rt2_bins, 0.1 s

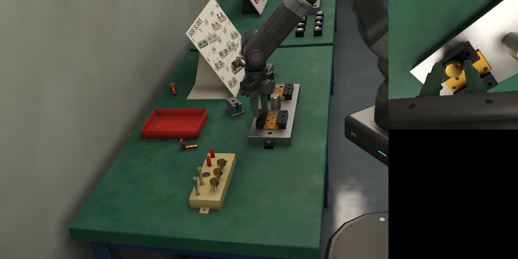R 408 -231 75, 0 0 -100, -94 -35 0, 33. Base. Camera 1015 976 830, -26 -82 -51, -91 38 -15

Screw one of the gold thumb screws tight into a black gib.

0 127 128 127 128 128 167 255 128 128 128
